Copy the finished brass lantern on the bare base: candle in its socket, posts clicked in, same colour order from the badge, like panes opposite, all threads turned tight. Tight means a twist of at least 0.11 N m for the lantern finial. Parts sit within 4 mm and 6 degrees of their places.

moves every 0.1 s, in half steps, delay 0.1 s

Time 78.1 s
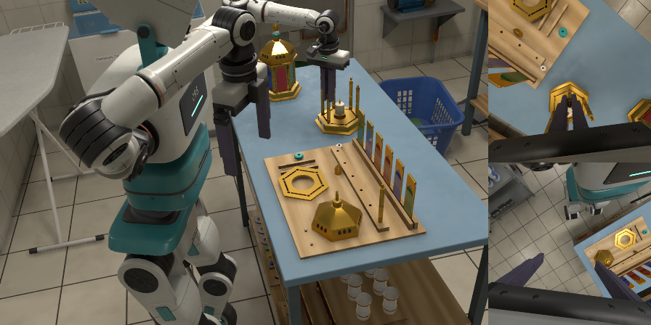C536 R485651462500600500549500587128e432601411 L545718630500600500417500556011e475643656

hold
L500498498
hold
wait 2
L500510500
L500522500
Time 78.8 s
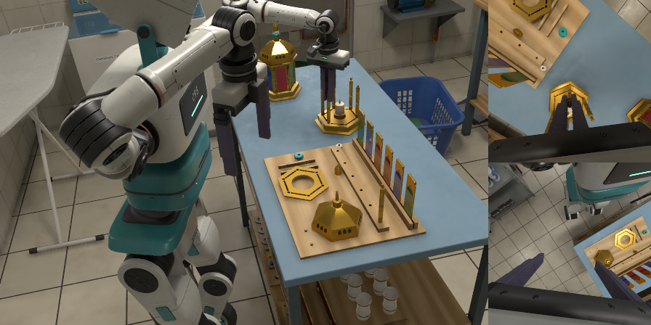C536 R485651462500600500549500587128e432601411 L545718630500600500417500556011e475643656

L500528500
L500536500
L500538502
hold
hold
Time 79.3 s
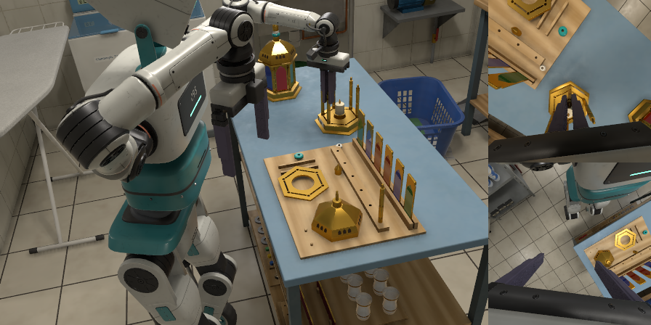C536 R484651462500600500549500587128e432601411 L545720630500600501417499556011e476643656

hold
L500522502
L500512502
L500504500
L500496498
L502494498
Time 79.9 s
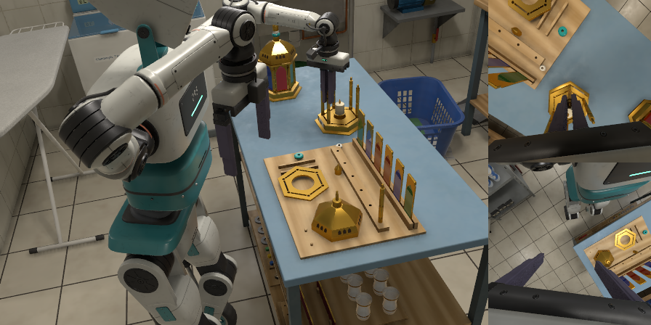C536 R485651462500600500549500587128e432601411 L545720630500600500417500556011e475644656

hold
hold
L502494498500500500520
hold
hold
hold
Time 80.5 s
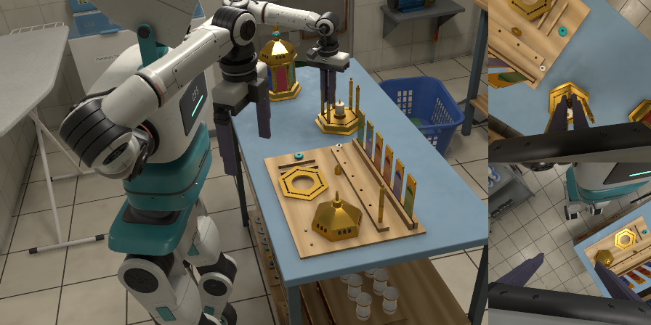C536 R485651462500600500549500587128e432601411 L545720630500600500417500556012e475644656

hold
hold
hold
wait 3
L500488500
L500472500
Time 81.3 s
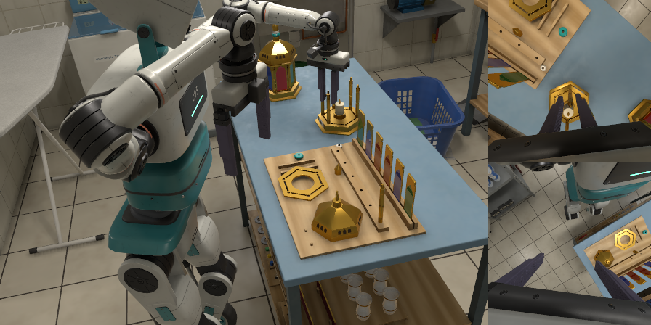C536 R485651462500600500549500587128e432601411 L545719630500600500417500556031e475643656

L500446498
L500428492
L505434458e520472486
L512454424
L518474404
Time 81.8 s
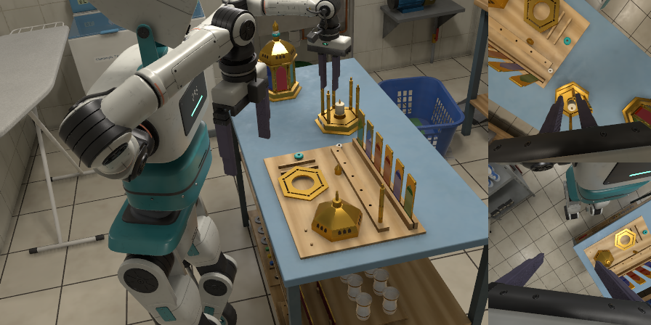C536 R485651462500600500549500587128e432601411 L546704623500600500417500556031e476640655

L516488398
L516494398
L518498396e551474451
L518500396
L518500396
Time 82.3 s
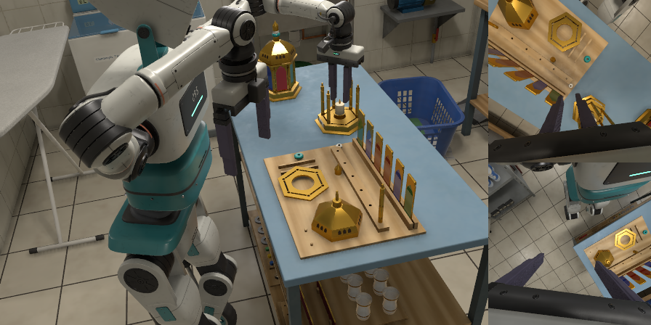C536 R485651462500600500549500587128e432601411 L550701595500600501417499556031e491632643

L516502398
L516504398
L518502398
L518502398e540488421
L516502396
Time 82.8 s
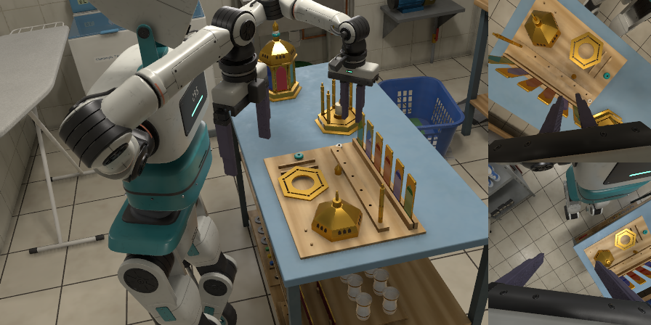C536 R485651462500600500549500587128e432601411 L554701569499600501417499556031e505629624

L518502396
L518502398
L518502398
L516502398
L516504398
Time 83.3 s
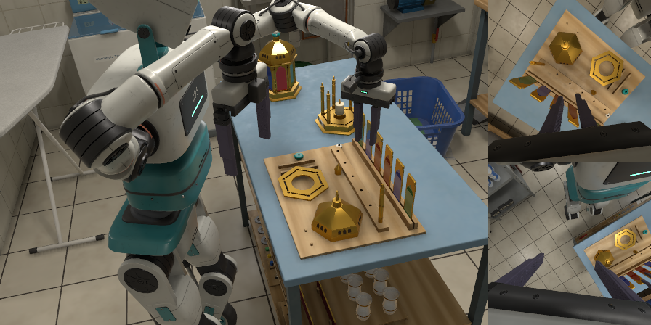C536 R485651462500600500549500587128e432601411 L559702537499600501417499556031e513629598

L518504398
L518506398
L516508408
L514510420
L511514448
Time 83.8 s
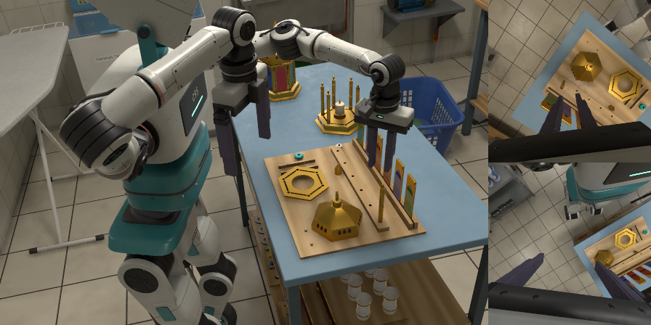C536 R485651462500600500549500587128e432601411 L563703512499600500417499556031e513636567

L507516474
L506510492
L502504498500500498500
hold
hold
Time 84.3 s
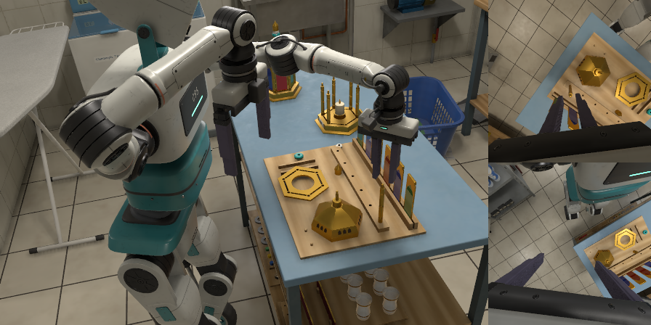C536 R485651462500600500549500587128e432601411 L564706504500600500417500556031e509641554

hold
L500508502
L500520502
L500534502
L500544500
L500548500
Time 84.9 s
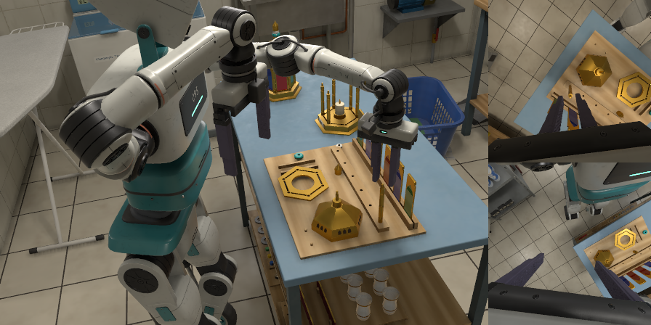C536 R485651462500600500549500587128e432601411 L564710504500600500417500556031e510642556

L502544500
L500532500
L500520500
hold
hold
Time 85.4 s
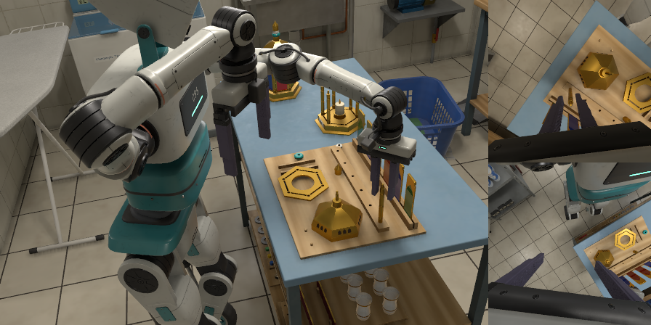C536 R485651462500600500549500587128e432601411 L564721504500600500417500556031e510647556

L500500500500500500470
L500500500
hold
hold
hold
hold
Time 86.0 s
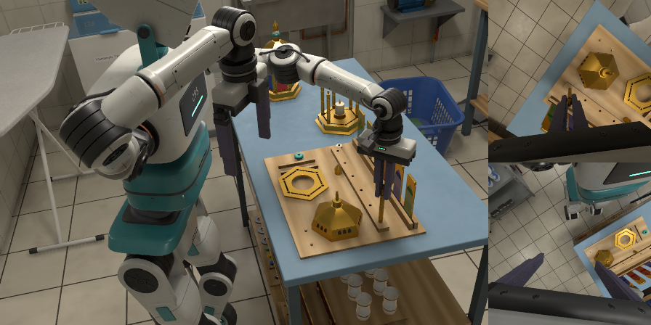C536 R485651462500600500549500587128e432601411 L564721504500600500417500556011e510648556

hold
hold
L502486498
L500470502
L494450518
L487442538
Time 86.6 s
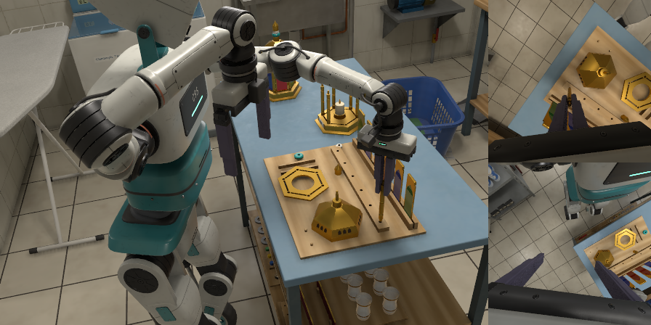C536 R485651462500600500549500587128e432601411 L564718504500600501417499556011e510646556

L478452567e520442602
L470470589e513446622
L464484601
L462492603
L464496605
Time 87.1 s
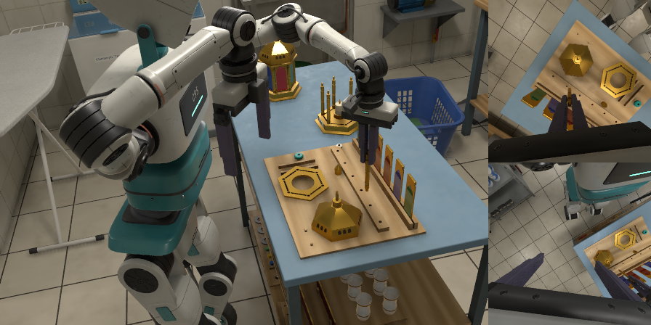C536 R485651462500600500549500587128e432601411 L557707527501600500417501556011e515632585

L469498607
L475500609
L479500609
L485500610e462498589
L491500610e458500583
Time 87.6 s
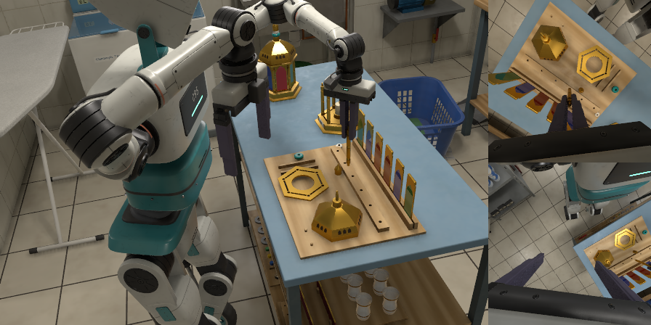C536 R485651462500600500549500587128e432601411 L550706553501600500417501556011e509629616

L497498610e458506575
L503498610e458512567
L509500608e457514559
L515498608e461512549
L521498608
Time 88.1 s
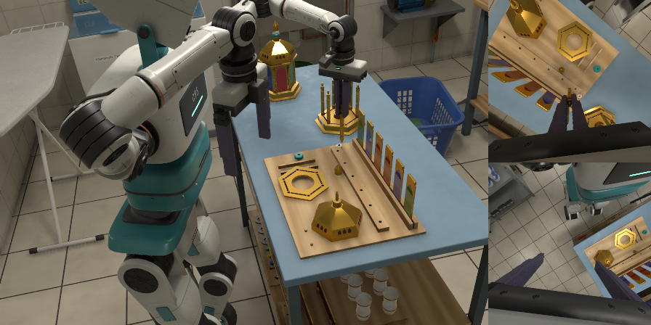C536 R485651462500600500549500587128e432601411 L550706584500600500417500556011e496631637

L524500605
L524504605
L526508603
L524520595
L520530584
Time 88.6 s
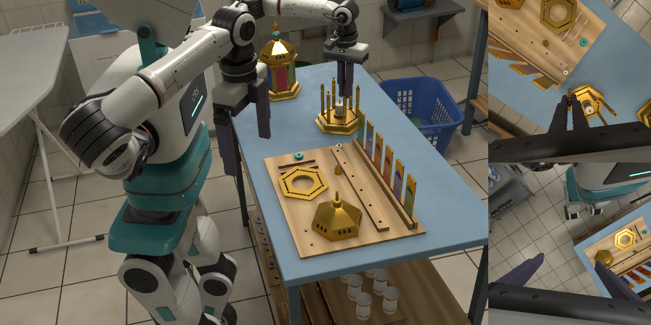C536 R485651462500600500549500587128e432601411 L557707616500600500417500556011e489636646

L513532552
L504528520
L502516504
L500506500
hold
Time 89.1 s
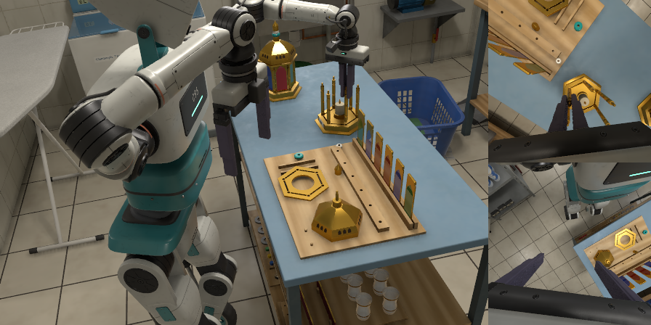C536 R485651462500600500549500587128e432601411 L559714626500600500417500556011e488640647

hold
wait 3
L500506500e502494498
L502514502
L502518500
L500518500
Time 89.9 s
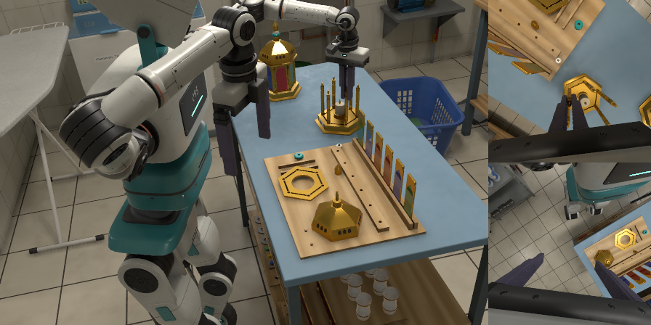C536 R485651462500600500549500587128e432601411 L560716626500600500417500556011e488639647

L500510500
hold
hold
L500510500
L500522500
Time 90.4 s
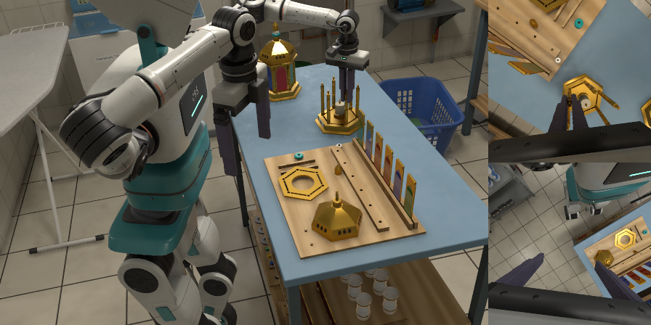C536 R485651462500600500549500587128e432601411 L560718626500600500417500556011e488640647

L500528500
L500536500
L500538502
L500536502
hold
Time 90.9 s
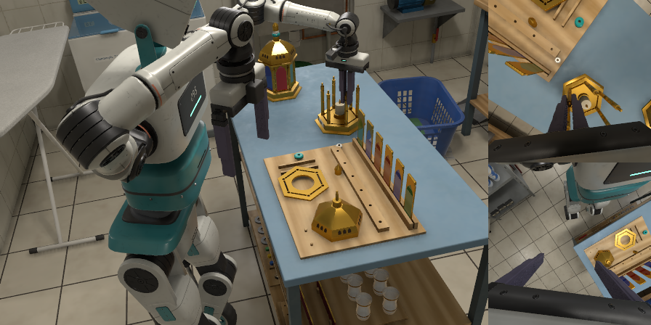C536 R484651462500600500549500587128e432601411 L559720626500600501417500556011e489641646

hold
L500522502
L500514502
L500504502
L500496500
L502494498
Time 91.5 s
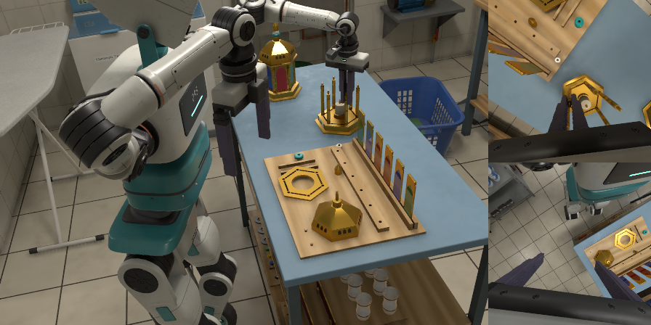C536 R485651462500600500549500587128e432601411 L559720626500600500417500556011e488641647

hold
hold
hold
L500494498500500500520
hold
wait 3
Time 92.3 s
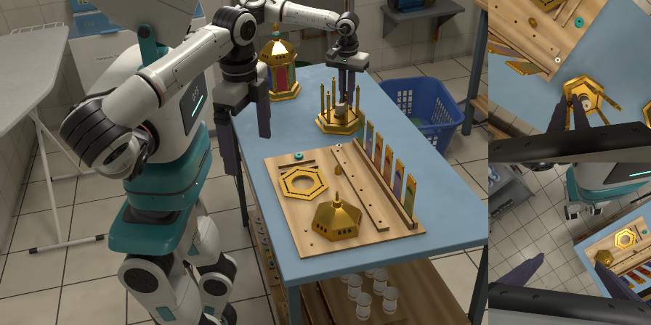C536 R485651462500600500549500587128e432601411 L560719626500600500417500556025e488641647

hold
hold
hold
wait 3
L500502500
hold
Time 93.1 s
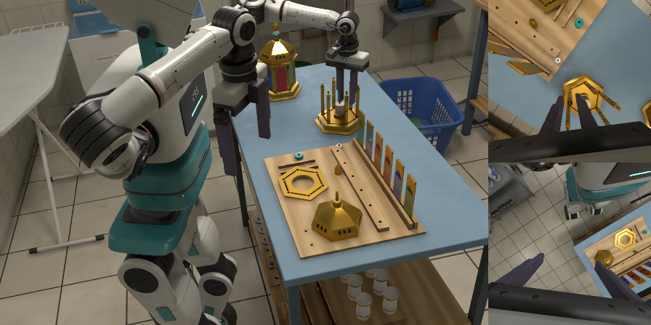C536 R485651462500600500549500587128e432601411 L559719626500600500417500556031e488641647

hold
hold
L500488500
L500470500500500500522
L500444498
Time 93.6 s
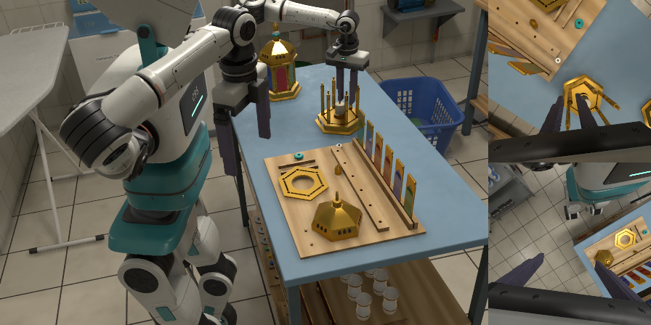C536 R485651462500600500549500587128e432601411 L559717626500600500417500556031e488640647

L494430490500502500500
L481452456502504500500
L466488421502506502500e500484496
L462514407502508502500e510488490
L462528405502508502500e514496488
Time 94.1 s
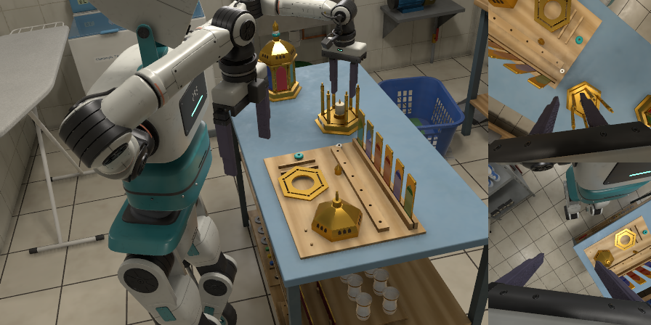C536 R485651462500600500549500587128e432601411 L554707614500600501419499559053e487636647

L460536407502508502500e522500481
L462536407502508502500e525500477
L462538409502508502500e529498471
L462538409500508500500e533498465
L462540409500510500500e537500459
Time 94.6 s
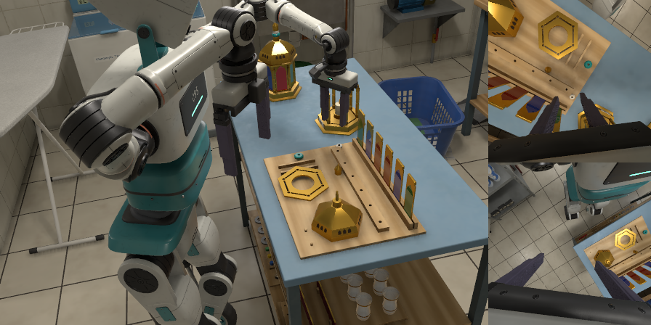C536 R485651462500600500549500587128e432601411 L543717588499600505424496565053e494635641

L462538407500510502500e541500451
L462540409500508502500
L462540409502508500500
L464540409502508500500
L464540411500508502500
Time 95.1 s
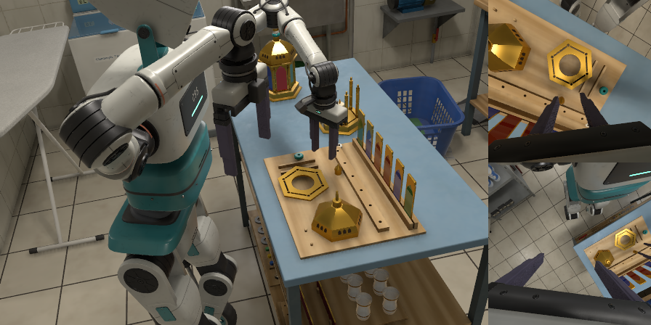C536 R485651462500600500549500587128e432601411 L532728562499600507430494571053e505636626

L466540419500508502500
L470538431500506500500e526514431
L483532454500504498500
L491526478500502500500
L496514492
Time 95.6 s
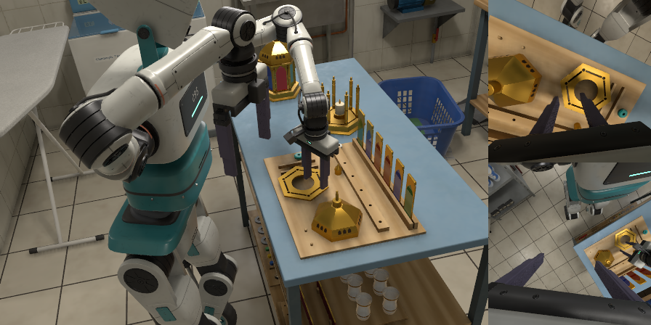C536 R485651462500600500549500587128e432601411 L525738544499600509434493575053e514640607

hold
hold
hold
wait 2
L500514502
L500528502
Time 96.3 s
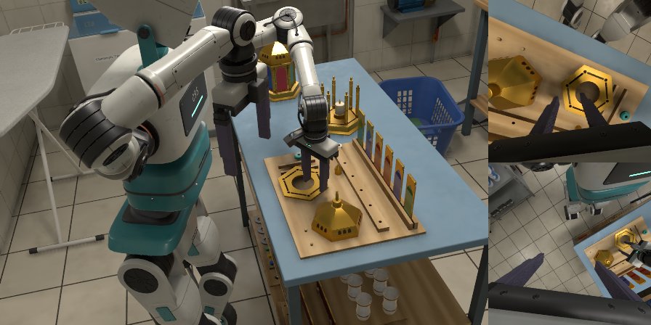C536 R485651462500600500549500587128e432601411 L525739544499600508434493575053e514641606

L500530500
L502524500
L500516500
hold
hold
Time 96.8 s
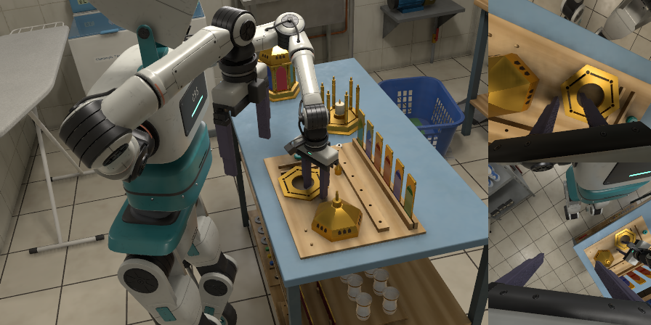C536 R485651462500600500549500587128e432601411 L525746544499600508434493575053e515645605

L500500500500500500460
L500500500500500500460
L500500500500500500460
hold
L500500500500500500465
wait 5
L500486500
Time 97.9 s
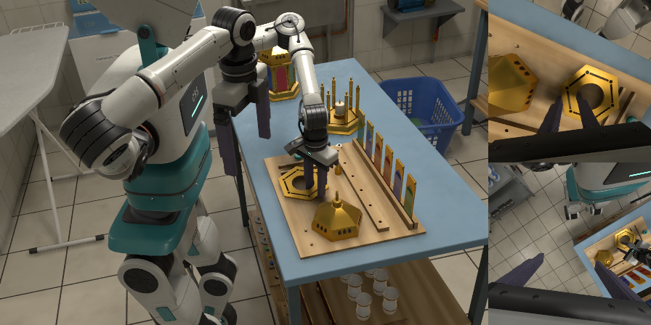C536 R485651462500600500549500587128e432601411 L525746544499600508434493575035e515645605

L502470504
L506446514498500500500
L511428526
L521424546
L529428563500498500500
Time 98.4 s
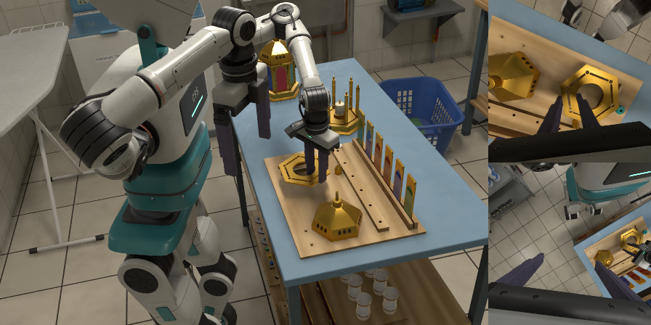C536 R485651462500600500549500587128e432601411 L526735547499600507434494575035e513640611

L534436575498498500500e464470567
L536444581
L538452585500500500500
L540456585
L540458587500498500500
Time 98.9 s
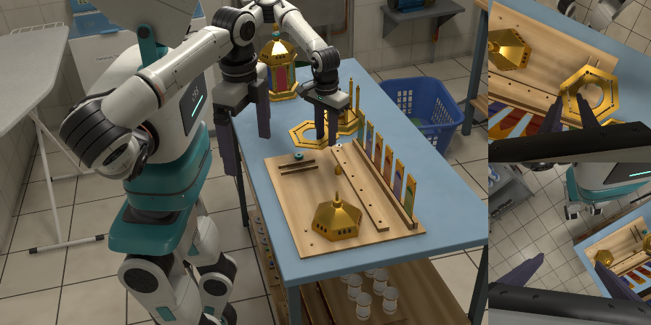C536 R485651462500600500549500587128e432601411 L537717570499600504434496575035e502633630

L540460589500498500500
L540460589500500500500e465494537
L540460587500500500500
L540460587500498498500
L540462589500498498500
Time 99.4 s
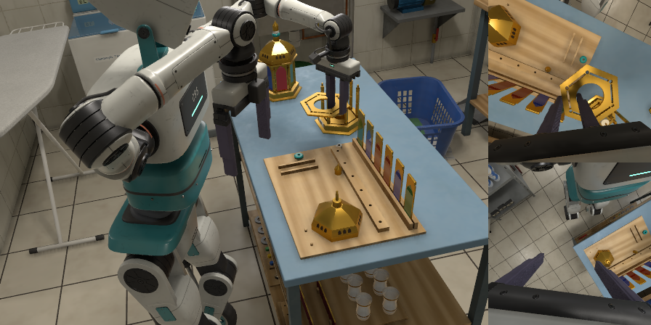C536 R485651462500600500549500587128e432601411 L547707592499600503433498575035e493633641

L540466591
L542470591500500500500
L542476591498498500500e496496502
L540490591
L536516577500500498500
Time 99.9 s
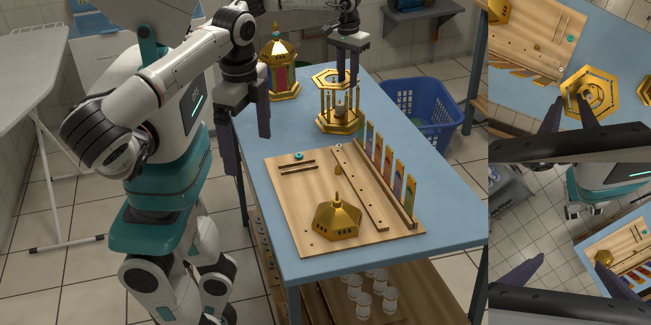C536 R485651462500600500549500587128e432601411 L560698620500600500432500574035e489634645

L527538557
L515540532
L504530510
L500514500
L500502498
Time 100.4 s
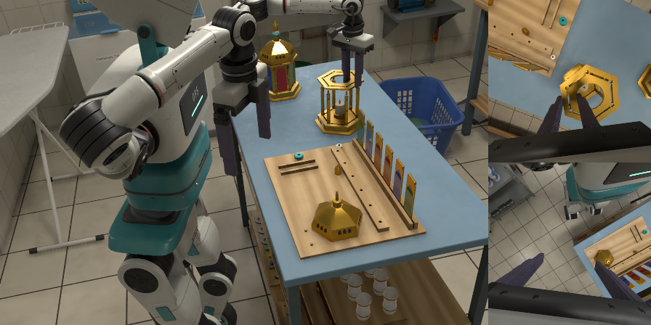C536 R485651462500600500549500587128e432601411 L565706631501600500433501574035e490637645

hold
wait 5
L498506500
L496512502
L498516502
L498518502
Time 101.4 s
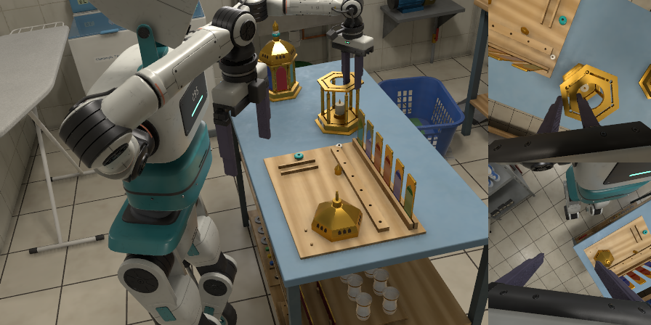C536 R485651462500600500549500587128e432601411 L565708631501600500433501574035e490638645

L500518500
L500516500
hold
hold
hold
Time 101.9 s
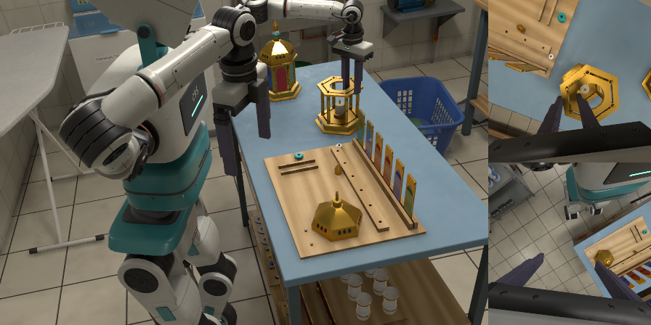C536 R485651462500600500549500587128e432601411 L564713631501600500433500574035e490639645

L500502500500498500517
hold
hold
hold
hold
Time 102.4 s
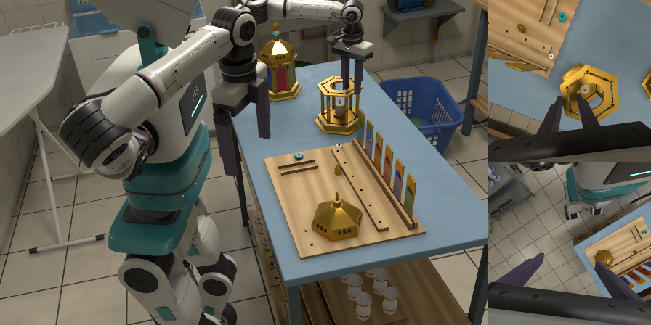C536 R485651462500600500549500587128e432601411 L564713631501600500432500573041e490639645

hold
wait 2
L500486500
L500474502500498498500
L500468512500488494500
L499468524500476492500
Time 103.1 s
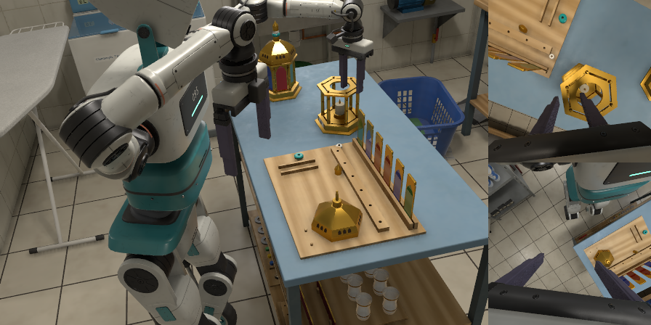C536 R485651462500600500549500587128e432601411 L564710631501600500431501573052e490639645

L497474538500468490500
L495482546502464490500
L495488550502464490500
L495490552502464488500e470500521
L493492556504464488500
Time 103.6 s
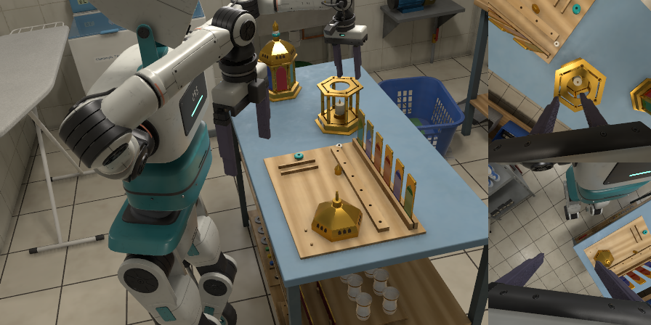C536 R485651462500600500549500587128e432601411 L564704642510599502413508550052e482639651

L493494554504464490500
L493496554506464490500
L495496556506464490500
L493496556506464492500
L491496556508464492500
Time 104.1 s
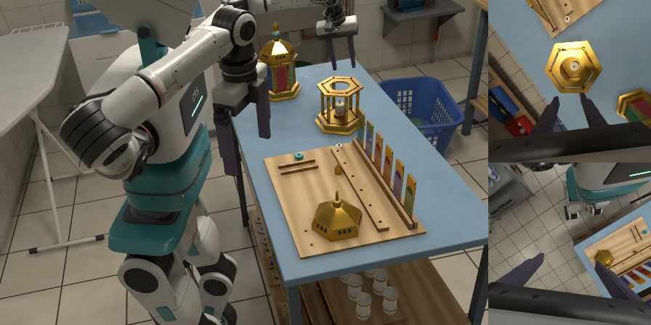C536 R485651462500600500549500587128e432601411 L562702657518598511403516517052e475641656

L491498556508466492500
L493498556508466492500
L491498556510464492500
L491498556510464494500
L489498556510464494500
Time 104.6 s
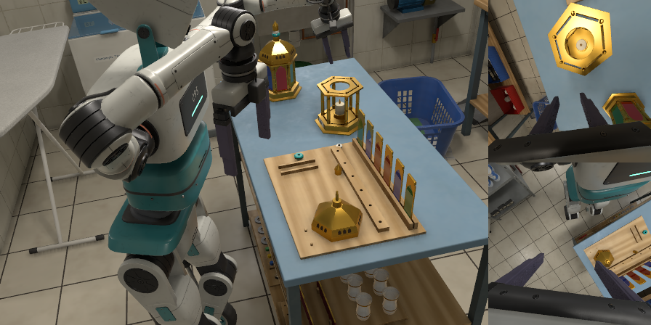C536 R485651462500600500549500587128e432601411 L560701673520595525404524485052e471642658

L489498556512464494500
L489500556512464496500
L489500556510464496500
L489502556512464496500e514492492
L487504556512464498500e520490488
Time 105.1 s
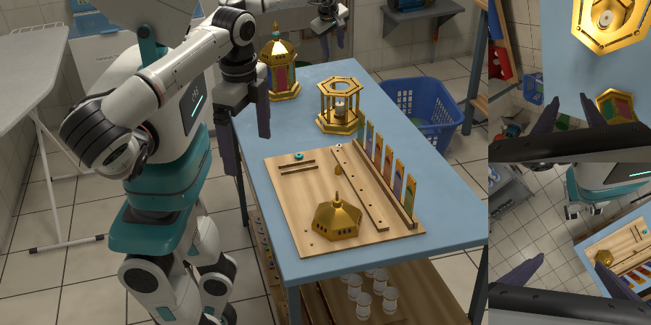C536 R485651462500600500549500587128e432601411 L557701689513591540416532455052e473642657

L487502554512466498500e526490485
L487506556512466498500
L488514566510474500500
L486528574506484500500
L488546570502492500500
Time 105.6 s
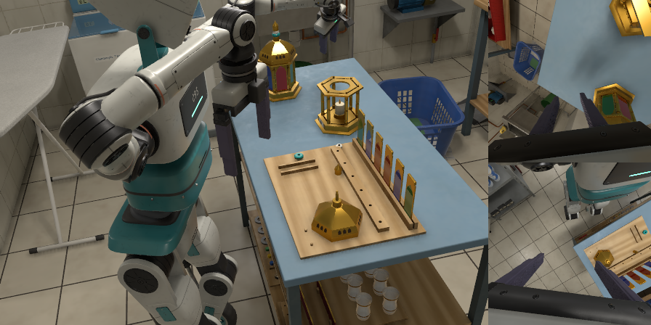C536 R485651462500600500549500587128e432601411 L553703706500586551435539435052e481641653

L489558558
L497550532
L500536510
L500518502
hold
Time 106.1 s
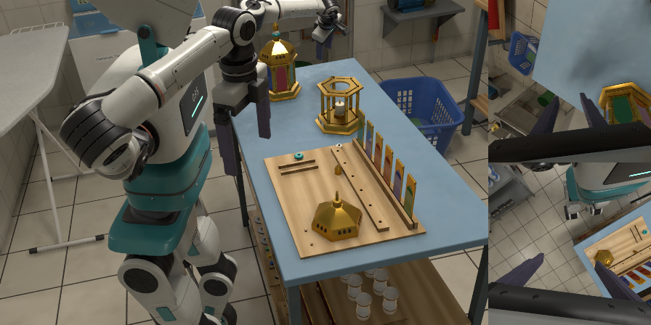C536 R485651462500600500549500587128e432601411 L551716718498585552437539433052e486647649

L500500500
hold
hold
hold
L500488498500502500472
L502474492498504500500
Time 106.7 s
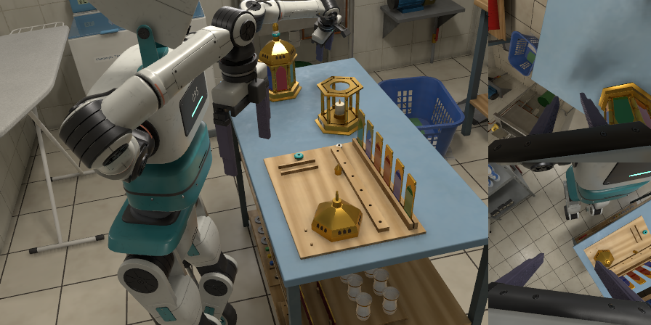C536 R485651462500600500549500587128e432601411 L551716718498585552437539433052e486647649

L503458472494508500500
L507448450490512500500
L510454426488514500500
L514466408488516500500
L516478398488516502500
